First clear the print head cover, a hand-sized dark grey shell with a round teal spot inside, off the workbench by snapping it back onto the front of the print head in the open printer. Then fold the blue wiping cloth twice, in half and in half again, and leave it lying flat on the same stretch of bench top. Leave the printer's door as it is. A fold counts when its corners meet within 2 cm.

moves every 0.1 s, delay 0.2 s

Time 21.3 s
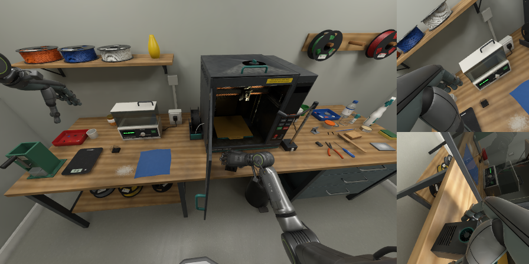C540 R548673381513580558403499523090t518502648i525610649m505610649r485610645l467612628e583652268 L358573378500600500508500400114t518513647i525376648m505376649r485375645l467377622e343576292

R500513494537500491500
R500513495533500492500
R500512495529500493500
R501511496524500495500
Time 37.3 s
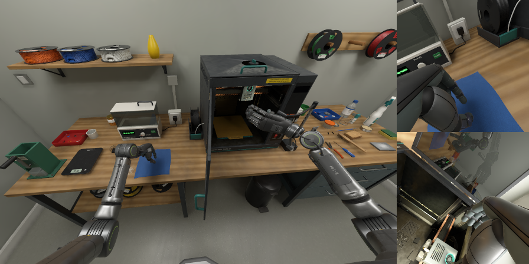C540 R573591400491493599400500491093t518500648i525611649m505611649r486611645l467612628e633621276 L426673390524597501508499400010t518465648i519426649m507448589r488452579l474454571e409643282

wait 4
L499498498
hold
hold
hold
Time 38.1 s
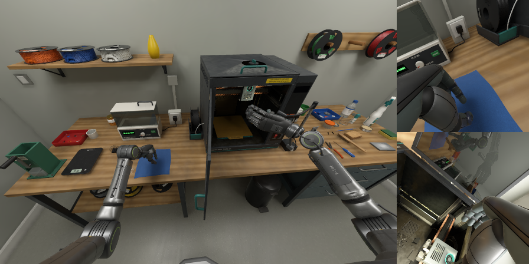C540 R573591400491493599400500491093t518500648i525611649m505611649r486611645l467612628e633621276 L426673390524597501508499400009t518464648i518426649m507448589r488452579l474454571e409643281

hold
L499509500499500503500t500502500i500496500
L498519501499500505500
L499526501499500506500
L499527500500500505500
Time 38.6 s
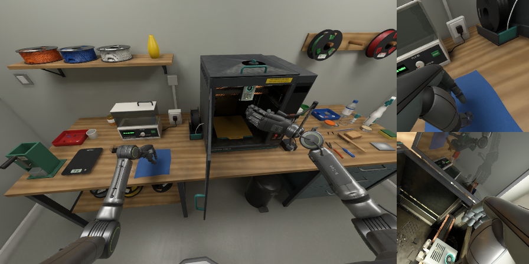C540 R573591400491493599400500491093t518500648i525611649m505611649r486611645l467612628e633621276 L426674390523597501508499400011t518465648i518424649m507448589r488452579l474454571e410643282

L499524500
L499519499
L499512499500500501500
hold
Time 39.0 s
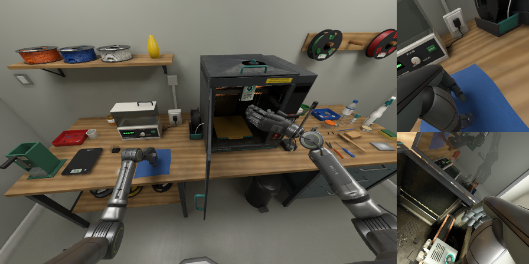C540 R573591400491493599400500491093t518500648i525611649m505611649r486611645l467612628e633621276 L426682391518598500508499400013t518466648i518422649m507448589r488452579l474454571e413644281

hold
Li499499501
hold
L499504498t500496500i500501500m500500499l501500499
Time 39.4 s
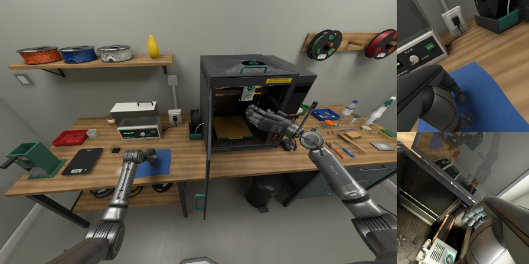C540 R573591400491493599400500491093t518500648i525611649m505611649r486611645l467612628e633621277 L426684392517599501508499400012t518467648i518424649m507448589r488452579l474454571e413644281

Lt500491499i500505499m500500497r500499497l501499497
Lt500492499m500500496r500500496
L499503498t500495499i500503499m500500496l501500497
L499501497m500500496r500500497l500500497
L501501489500502500500i500499500m500500497r500499497
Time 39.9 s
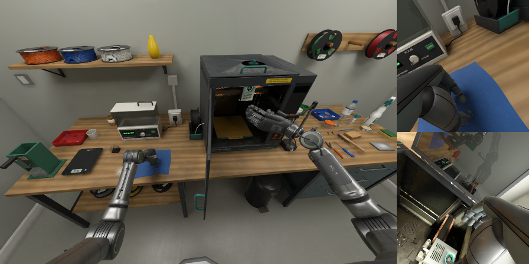C540 R573591400491493599400500491093t518500648i525611649m505611649r486611645l467612628e632621277 L426684391517599500508499400004t519460647i519428648m507448584r488452575l475453568e413644281

L503500478500505500500t499501500i499498501
L506500468500508500500m500500501r500499500
L507500462500509499500i499498501r500500501l500500501
L507501461499510499500i500499500m500500502r500500502l500500502
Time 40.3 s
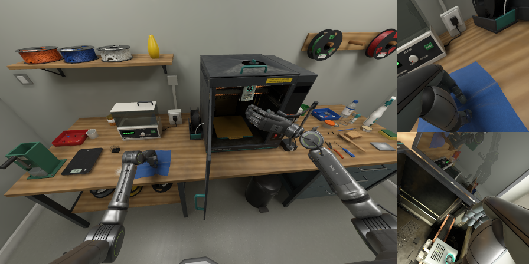C540 R573591400491493599400500491093t518500648i525611649m505611649r486611645l467612628e633621276 L426684387517599500505499400005t518461647i518426649m507448582r488451573l474453566e413646277

L506501463499509499500m500500502
L504501472499507500500t500505501i500497500m500500503r500500502l500500502
Lr500500502l500500502
Li499497501m500500503r500500502
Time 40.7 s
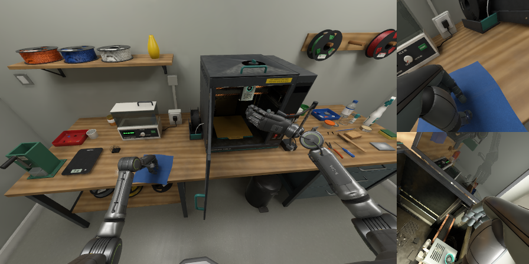C540 R573591400491493599400500491093t518500648i525611649m505611649r486611645l467612628e633621277 L428684376517599498495499400007t518462647i518424649m508448585r488452575l474453568e413650268

Lr500500502l501500502
Lt500502500m500500502
Lr500501502
L499501497i500499500l500501501
L500494494502500499500t500504500i500495500
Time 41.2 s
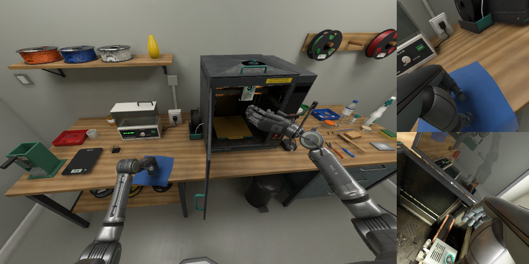C540 R573591400491493599400500491093t518500648i525611649m505611649r486611645l467612628e633621277 L429683375517599498494499400013t518466648i518422650m508449588r489452578l475453570e413650267

L501486489505499497500t500507500i500490500
L505483478514498493500t500508500i500489499
L509486465523497489500i500495500
L511493455531496486500i500501500
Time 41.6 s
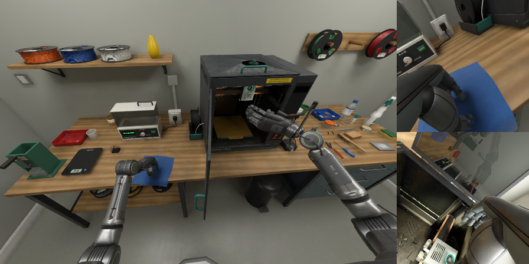C540 R573591400491493599400500491093t518500648i525611649m505611649r486611645l467612628e633621276 L429681372519598503494504400024t518472648i518413649m508448589r489453579l474454571e413652263

L511497451535497484500i500502500
L509499457534498486500
L505502467528499489500
L502503478522500492500
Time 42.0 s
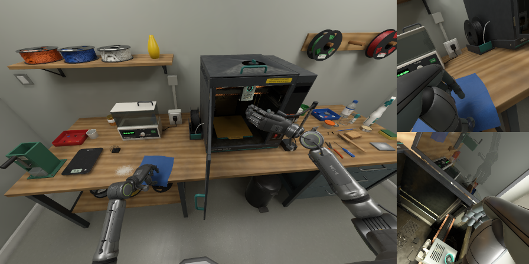C540 R573590400491493599400500491093t518500648i525611649m505611649r486611645l467612628e633621277 L434679361533588534500536407026t518475648i518413649m508448589r489453579l474454571e417657235

L500505484518501494500
L500505486517502494500
L500505487516502495500
L499505488515502496500
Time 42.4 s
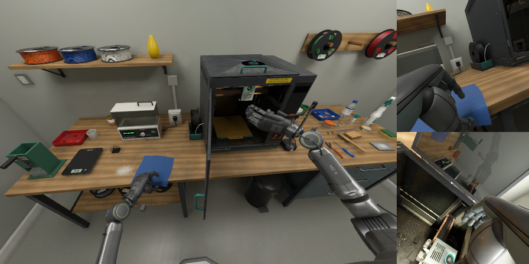C540 R573591400491493599400500491093t518500648i525611649m505611649r486611645l467612628e632621277 L435679356539576552502556417026t518475648i518413649m508448589r489453579l474454571e419657223

L499506491514502497500
L498506492514503497500
L498506494514503497500
L498506494514503497500
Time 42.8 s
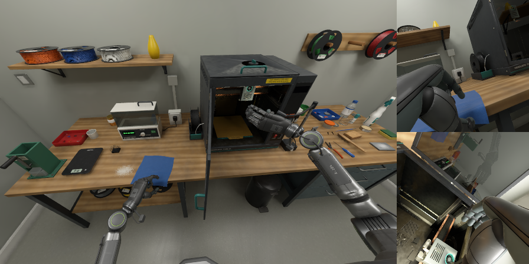C540 R573591400491493599400500491093t518500648i525611649m505611649r486611645l467612628e632621277 L436681353544565562502568427026t518475648i518413649m508448589r489453579l474454571e419657219

L498506494514503498500
L499506493515504498500
L499507493517504497500
L498509492520505497500
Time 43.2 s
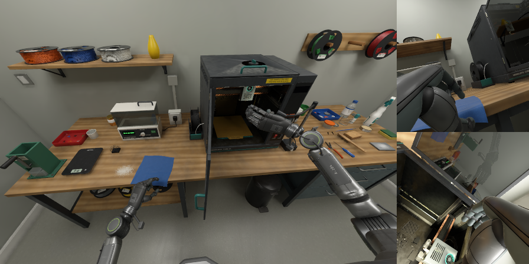C540 R573591400491493599400500491093t518500648i525611649m505611649r486611645l467612628e633621277 L436683351548555569502578437026t518475648i518413649m508448589r489453579l474454571e417657219

L497510492521505497500
L497510493522505497500
L497511495523505498500
L497512497524504498500
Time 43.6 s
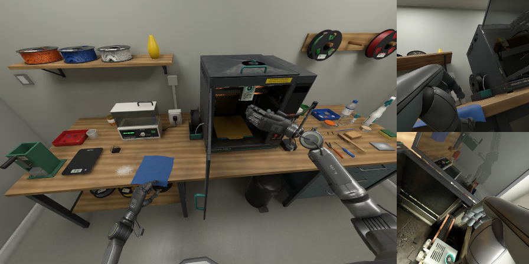C540 R573591400491493599400500491093t518500648i525611649m505611649r486611645l467612628e633621277 L436685350553538576501589455026t518475648i518413649m508448589r489453579l474454571e415657223

L497512499524504499500
L498511504521503500500
L498510508519502501500
L499508512516501501500
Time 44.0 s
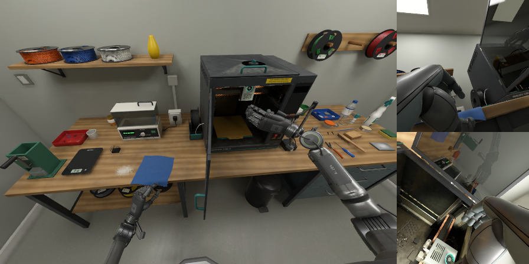C540 R573591400491493599400500491093t518500648i525611649m505611649r486611645l467612628e633621277 L435688350557515581501598481026t518475648i518413649m508448589r489453579l474454571e413656238

L498504517511501501500
L498500521
L499498518
hold
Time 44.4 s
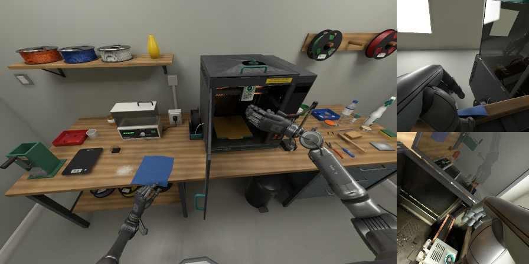C540 R573591400491493599400500491093t518500648i525611649m505611649r486611645l467612628e633621277 L435689354557505582501600493026t518475648i518413649m508448589r489453579l474454571e411653256

hold
L499499500500500500500
hold
hold
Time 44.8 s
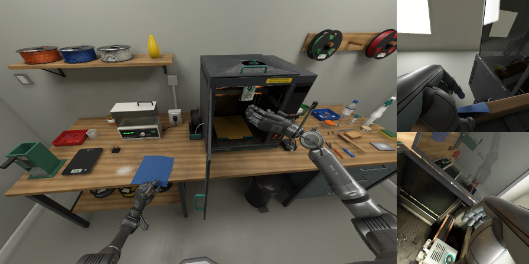C540 R573591400491493599400500491093t518500648i525611649m505611649r486611645l467612628e633621277 L435689357558505582500600493026t518475648i518413649m508448589r489453579l474454571e411652261

Lt500499500
L500498499t500496500i500504500
hold
L500497499t500496500i500504500
L500497499t500496500i500504500
Li500504500
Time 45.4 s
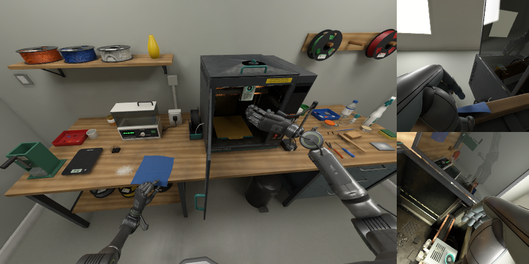C540 R573591400491493599400500491093t518500648i525611649m505611649r486611645l467612628e633621277 L435689357557505582500600493021t518472648i518416649m508448588r489453579l474454571e411652260

L500497499t500496500i500504500
L499497499t500496500i500504500
L499497499t500501500i500504500
L499497499i500504500
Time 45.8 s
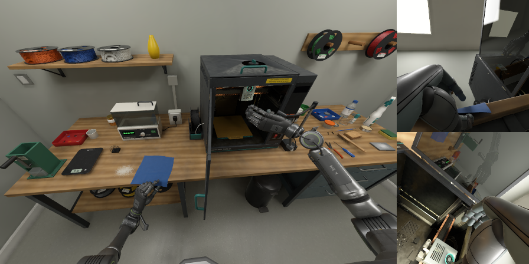C540 R573591400491493599400500491093t518500648i525611649m505611649r486611645l467612628e633621277 L435688357557505582500600493014t518467648i518421649m508448588r489453579l474454571e411653259

Li500504500
Li500505500
Li500505500
Li500505500
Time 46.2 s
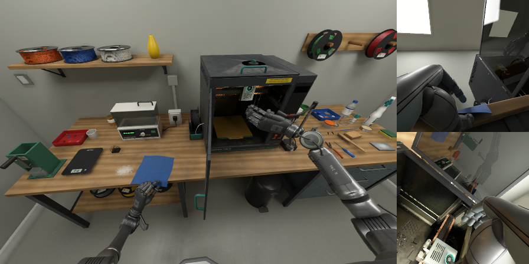C540 R573591400491493599400500491093t518500648i525611649m505611649r486611645l467612628e633621277 L435688357557506582500600493014t518469648i519425649m508448588r489453579l474454571e411653258

Li500505500
Li501505500
Li501505500
Li501505500
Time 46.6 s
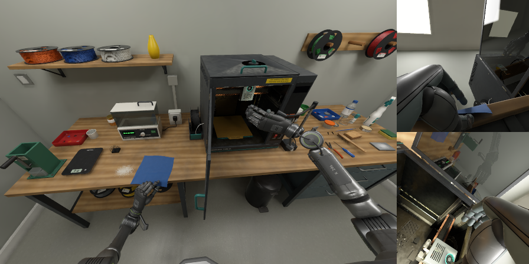C540 R573591400491493599400500491093t518500648i525611649m505611649r486611645l467612628e633621277 L435688357557505582500600493011t518469648i519431649m508448588r489453579l474454571e411653258

Li500505500
Li500505499
Li501506499
hold
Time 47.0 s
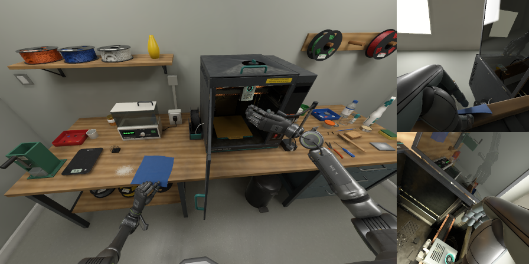C540 R573591400491493599400500491093t518500648i525611649m505611649r486611645l467612628e633621277 L435688357557505582500600493009t518469648i519437650m508448588r489453579l474454571e411653258

hold
Lt500494499i500502499r500500499
Lt501486498i501509497m500500497r500500497l501499497
Lt501480495i502515494m500500496r500500496
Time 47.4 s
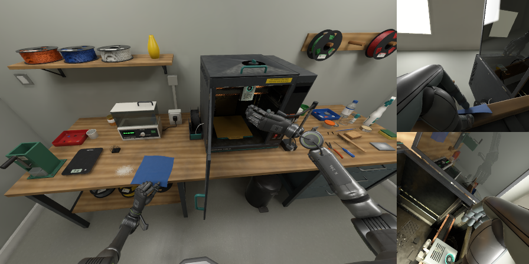C540 R573591400491493599400500491093t518500648i525611649m505611649r486611645l467612628e633621277 L435688357557505582500600493006t518469648i521442649m508448588r489453579l474454571e411653258

Lt502483495i503514494l501499497
Lt501481495i503516493m500500496r500500496l501500497
Lm500500496
L500498499m500500496r500500497l500500497
